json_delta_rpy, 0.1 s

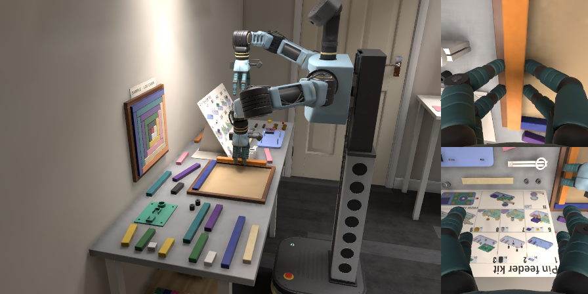R 409 -43 305, 0 0 -100, 0 100 0, 112, tips 19 -66 131, 19 66 131, -19 66 131, -19 -66 131. L 370 139 48, -1 -14 -99, 1 99 -14, 20, tips 19 18 131, 19 -18 131, -19 -18 131, -19 18 131. Base. Camera 93 1489 675, 24 -89 -38, -97 -26 -1

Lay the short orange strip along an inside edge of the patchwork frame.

{"left": {"position": {"x": 0.5, "y": -0.2, "z": -5.7}, "grip": 0.05}}
